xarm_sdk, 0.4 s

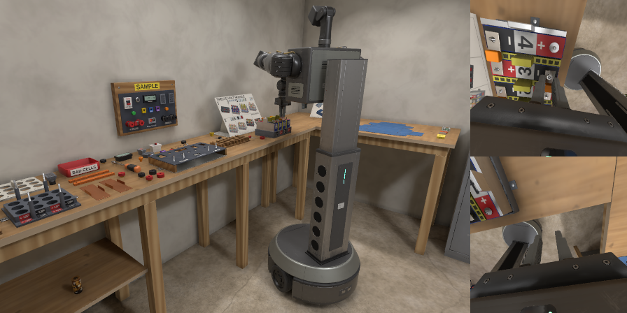R 501 -290 1033, 0 0 -100, 38 -92 0, 27. L 493 -83 990, 0 0 -100, -96 -30 0, 14. Base. Camera -1140 1154 1321, 84 -44 -30, -46 -89 0
right.set_servo_cartesian([501.1, -290.5, 1032.5, -179.9, 0.0, 22.4])
right.set_gripper_position(207)
left.set_servo_cartesian([493.1, -82.6, 989.8, 179.9, 0.0, -72.8])
left.set_gripper_position(110)
base.move(0.0, 0.0, 0.0)

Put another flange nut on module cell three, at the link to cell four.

right.set_servo_cartesian([500.7, -290.3, 1032.7, -179.9, 0.0, 22.4])
left.set_servo_cartesian([487.8, 2.2, 1016.5, 180.1, 0.0, -44.1])
